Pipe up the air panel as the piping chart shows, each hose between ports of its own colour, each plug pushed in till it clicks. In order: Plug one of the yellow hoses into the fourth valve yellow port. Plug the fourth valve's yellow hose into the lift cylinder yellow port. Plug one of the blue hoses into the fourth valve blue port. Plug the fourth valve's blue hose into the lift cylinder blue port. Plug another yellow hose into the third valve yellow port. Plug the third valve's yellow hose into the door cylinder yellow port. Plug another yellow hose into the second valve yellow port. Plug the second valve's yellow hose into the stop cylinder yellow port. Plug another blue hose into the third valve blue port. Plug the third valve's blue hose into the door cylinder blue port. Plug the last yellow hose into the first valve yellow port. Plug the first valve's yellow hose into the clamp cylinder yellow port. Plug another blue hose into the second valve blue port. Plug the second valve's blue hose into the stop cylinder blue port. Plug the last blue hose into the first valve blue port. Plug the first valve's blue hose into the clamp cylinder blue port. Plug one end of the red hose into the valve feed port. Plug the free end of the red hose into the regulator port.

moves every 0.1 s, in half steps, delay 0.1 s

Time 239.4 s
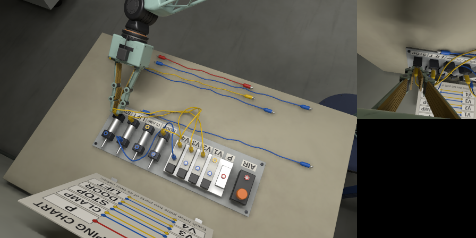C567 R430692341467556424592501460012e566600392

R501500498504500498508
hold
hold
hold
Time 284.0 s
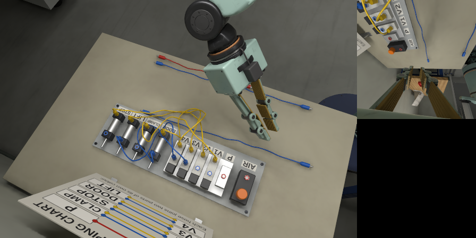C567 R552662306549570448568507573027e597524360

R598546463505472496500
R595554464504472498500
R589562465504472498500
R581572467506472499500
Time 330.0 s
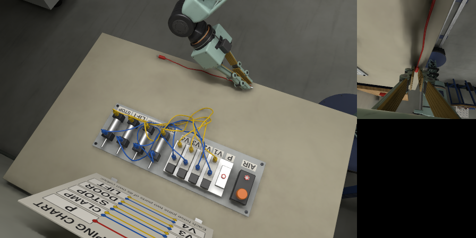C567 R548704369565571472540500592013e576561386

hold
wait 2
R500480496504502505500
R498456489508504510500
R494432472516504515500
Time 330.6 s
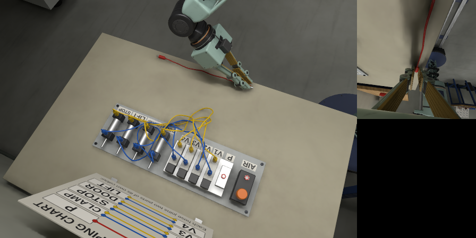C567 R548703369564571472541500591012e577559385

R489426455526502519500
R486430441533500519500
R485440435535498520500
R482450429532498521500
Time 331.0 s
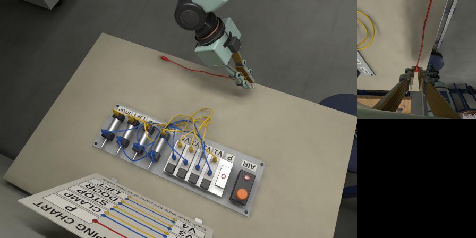C567 R546689361554583483544490589012e587538374

R480454420529500521500
R477458414528500523500
R476460408526500526500
R476464404523500527500
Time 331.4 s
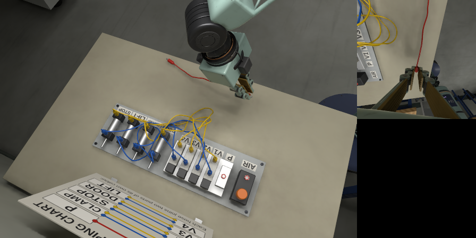C567 R541678342538592505547476585012e600523349

R476466401522500529500
R474474400519500529500
R472476399518500531500
R472480399516500534500
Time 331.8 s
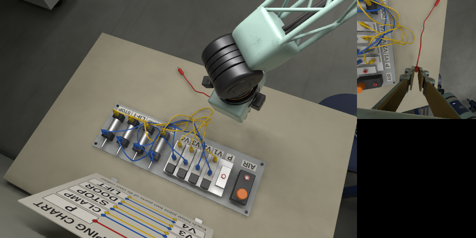C567 R536672323522596519552473581012e607518335

R474484400516500534500
R476490404515498536500
R479496408515498536500
R482500417512496536500
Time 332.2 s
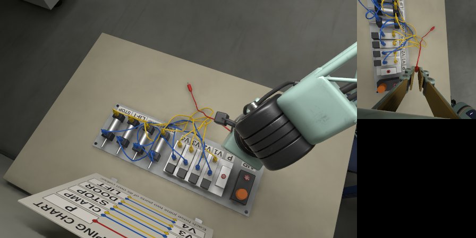C567 R530668302499595531558476578012e616516318

R481506426511496538500
R486514436511494538500
R488520445511494538500
R493528455508496539500
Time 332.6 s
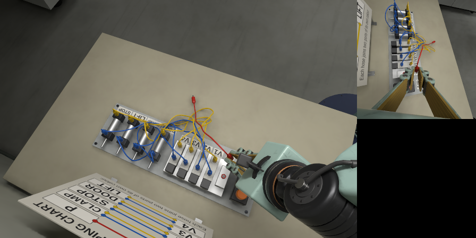C567 R527669285475589539562484577012e623517303

R494540465505498537500
R498554477504498534500
R500562488505498529500
R500556496506498520500
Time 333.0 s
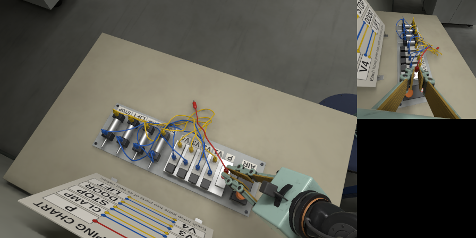C567 R526679277451576543564498577012e626526288

R500540500505498510500
R501520503
R501508503
hold
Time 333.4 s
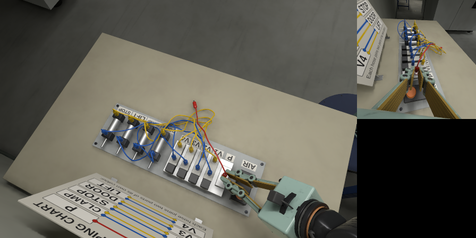C567 R526686276445571544563500578012e625530284

hold
hold
hold
hold
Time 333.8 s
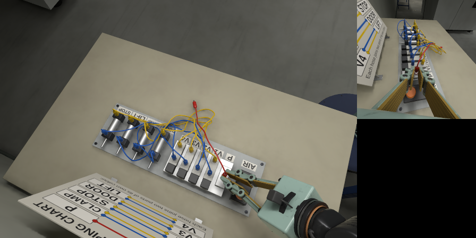C567 R526686276445571544563500578012e625530285

hold
hold
hold
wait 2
R502506501
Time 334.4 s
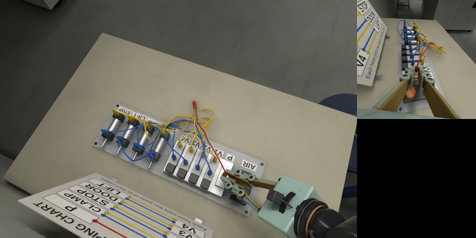C567 R526686276445571544563500578012e624530285

R501510503
R501512503
R500512500
R500514500
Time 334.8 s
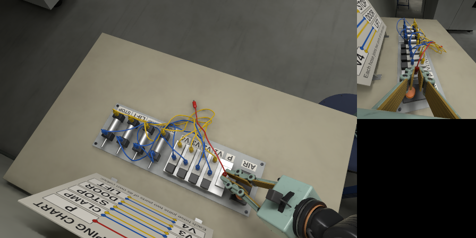C567 R526688277445571544563500578012e624531284

R500518500
R500522500
R500524500
R500528500
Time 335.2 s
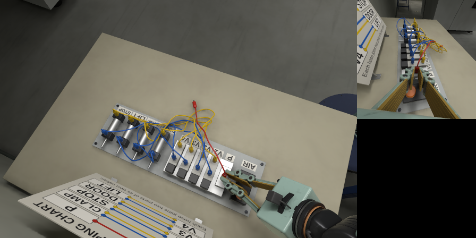C567 R526690277444570545563500578012e623534282

R500528500
hold
hold
hold
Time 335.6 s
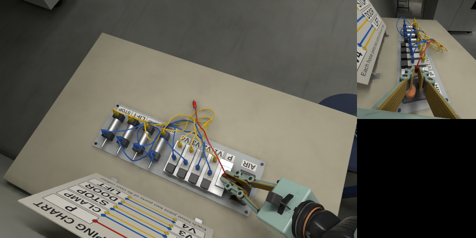C567 R526691277444569545563500578013e623535282

R499510502
R499502502498500496510
R499500502498500496508
hold
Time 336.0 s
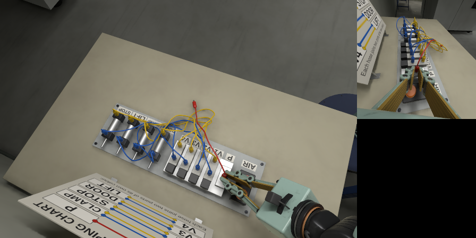C567 R526691277445570545563500578012e623534282

hold
hold
hold
hold
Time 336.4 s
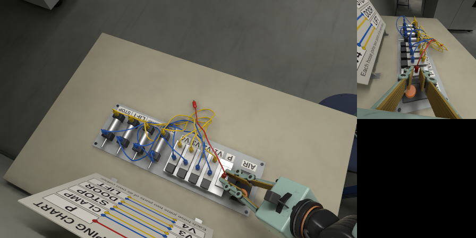C567 R526691277445571544563500578021e623534283

hold
R513480491498502499500
R521458485494508498500
R521428490487516494500
R512414503482526491500
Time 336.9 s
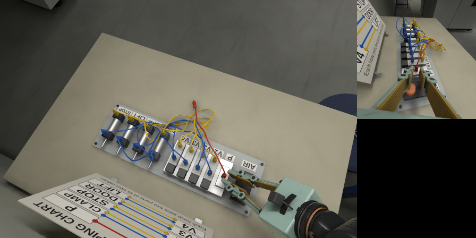C567 R528687275446572544565501576021e625530283

R498410532480530487500
R484422558480530487500
R467442584483528486500
R460460595486524489500
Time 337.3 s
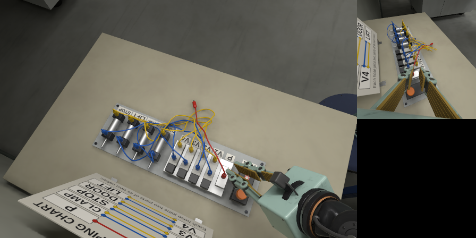C567 R527668283462582542580507560021e627515300

R455478602488522492500
R456492605490520493500
R455504602492518495500
R455514602492516495506
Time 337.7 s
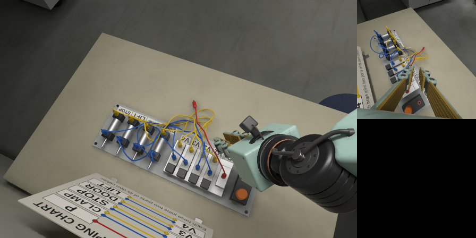C567 R519664302472587540588506548021e621513313

R455524602490516493500
R457532600490516493500
R460542595489518495500
R461550589489518495500
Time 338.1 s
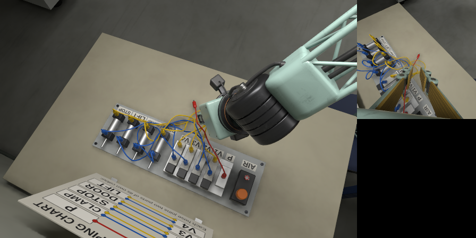C567 R510669324482592536593504536027e611517327

R465564584489518495500
R467574576488516497500
R473584561491514496500
R481588545491512496500
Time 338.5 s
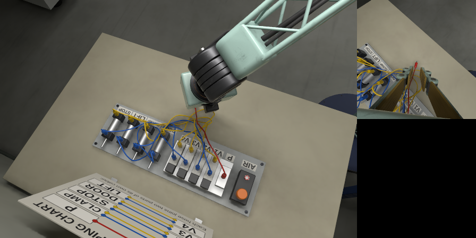C567 R501684344492595529598502521027e595530342

R488572523494508498500
R495544511497504501500
R500518500
hold
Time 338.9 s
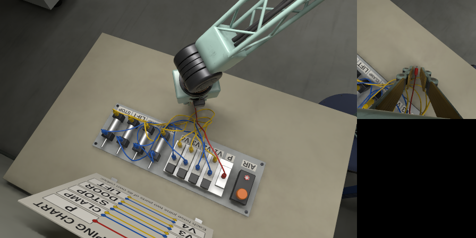C567 R499697348497597525599499515027e590538344

hold
R498498499500500500500
hold
hold
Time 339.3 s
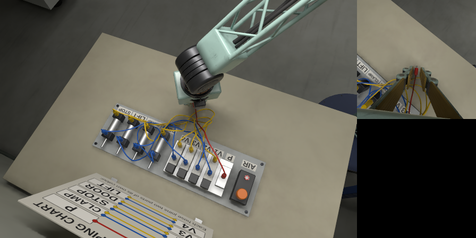C567 R499697348496597526599500516027e590538344

R500514500498502499493
R500524500497502501500
R499528502
R500518500
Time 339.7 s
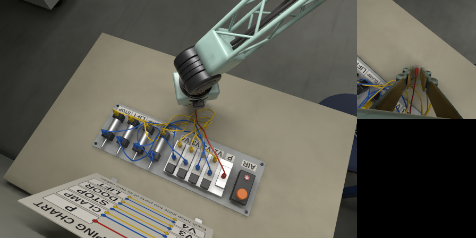C567 R499700348497597525599500515021e588540345

R498510499
R500506500
hold
R500500500500500500480
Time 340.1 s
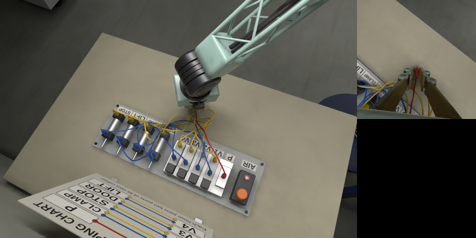C567 R499702348496597524599500515020e588541345

hold
hold
hold
hold
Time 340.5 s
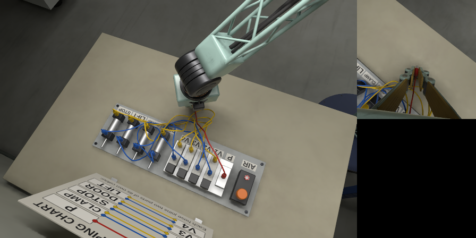C567 R499702348496597524599500515013e588541345

hold
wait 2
R501478498497500501500
R504450493493500500500
R512418482488498497500
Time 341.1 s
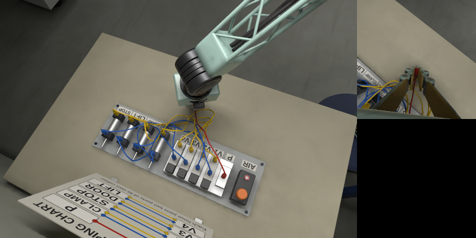C567 R499700348496597524599501515012e589540345

R520406470483494494500
R529406455478492490500
R535412442473492487500
R540424431471492486500
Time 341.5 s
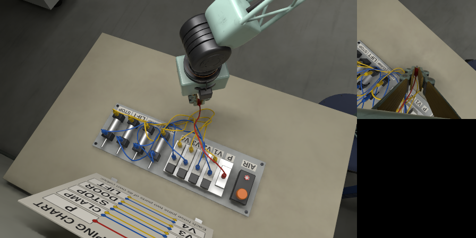C567 R505678339498600509598500520012e599523348

R543432423469492485500
R548442414468490484500
R551450409468490484500
R554460409468492484500
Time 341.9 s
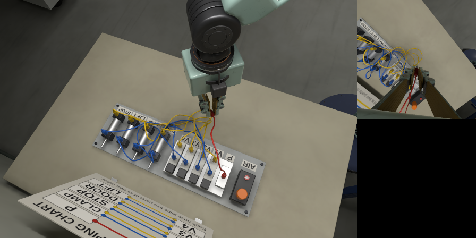C567 R514666323506600492596497526012e605517349

R556466405468492484500
R556476403466490483500
R556486403464490482500
R552500408461488482500
